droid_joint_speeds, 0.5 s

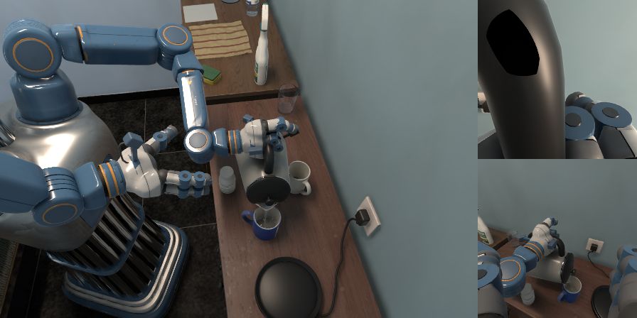R joints -9 22 -6 139 -46 -50 92, 473 -14 412, 68 69 -23, 71 -70 0, 115, tips 0 -72 116, 15 70 117, -15 70 117. L joints 43 89 59 103 159 86 -67, 656 185 298, 93 35 7, -12 14 98, 0, tips 0 20 119, 16 10 59, -15 9 58. Torso joints 320. Camera 660 -314 899, -14 55 -82, 97 25 0

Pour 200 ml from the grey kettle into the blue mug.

[0.00, -0.01, 0.00, 0.00, 0.00, 0.01, 0.00, 0.00, 0.000, 0.000, 0.000, 0.000, 0.000, 0.000, 0.000, 0.000, 0.000, 0.01, 0.05, 0.06, -0.01, -0.03, -0.02, -0.13, 0.89, 0.000, 0.000, 0.000, 0.000, 0.000, 0.000, 0.000, 0.000, 0.000, -0.002]
